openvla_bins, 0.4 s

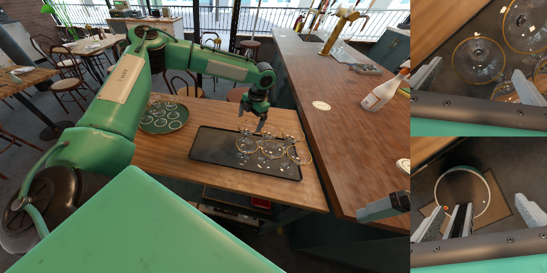R 342 167 227, 1 67 74, 84 39 -37, 110. L 201 -68 624, 1 67 74, 47 65 -60, 110. Base. Camera 564, -1 -67 -74

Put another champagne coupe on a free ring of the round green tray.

128 128 128 128 128 128 255 129 138 140 128 128 128 255 128 128 128
